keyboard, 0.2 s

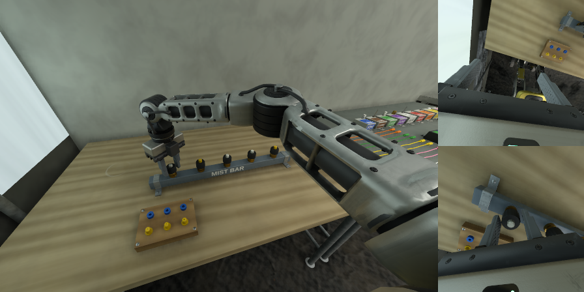R -162 343 366, 0 100 0, 59 0 80, 41. L -398 43 128, 0 100 0, 94 0 35, 110. Base. Head -20 34. Camera 416, 0 57 82, 100 0 0

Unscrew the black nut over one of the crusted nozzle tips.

R> e23 z5
